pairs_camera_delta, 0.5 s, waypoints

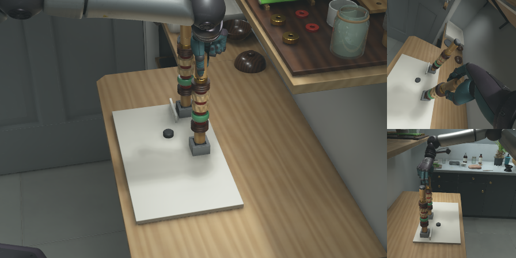R 18 -143 1477, -1 78 62, 9 -62 78, 21, tips 15 30 124, 23 66 125, 6 65 125, -10 40 63, -21 39 58. Base. Camera 1061, 1 -79 -62

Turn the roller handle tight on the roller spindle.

position x=+0 y=-1 z=-1 rotation rx=-0.7 ry=+40.6 rz=+32.1 grip=-15 thumb thumb_x=+2 thumb_y=+20 thumb_z=-7 index index_x=-2 index_y=-14 index_z=-4 middle middle_x=-1 middle_y=-11 middle_z=-4 ring ring_x=+0 ring_y=+0 ring_z=-6 little little_x=+1 little_y=+1 little_z=-5 | base forward=+0 left=+0 turn_left=+0.0
